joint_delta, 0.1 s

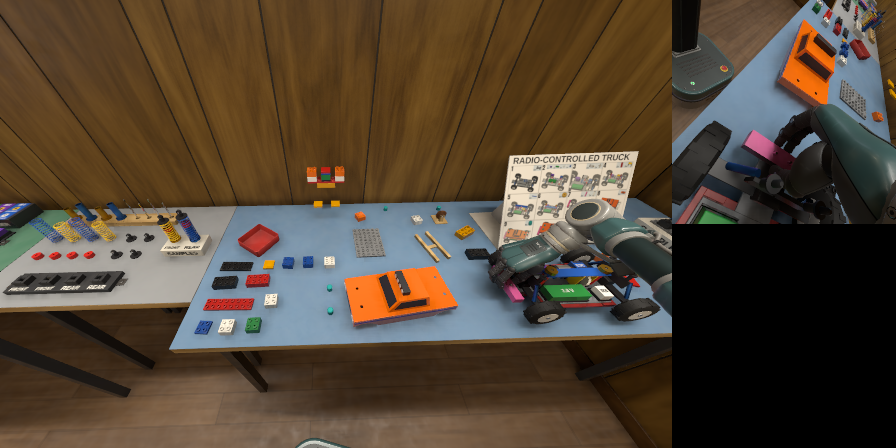R joints 77 54 -82 55 117 -91 -105, 557 -360 879, 2 -6 -100, -24 97 -7, 23, tips 15 28 124, 23 66 125, 6 66 125, -10 42 56, -22 41 51. Torso joints 667. Base. Camera 135 13 1395, 72 16 -67, 21 -98 0

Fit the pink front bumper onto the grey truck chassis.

R499499500497501500498509t500494500i500503500m500504500r500498506l501498505 B500500500
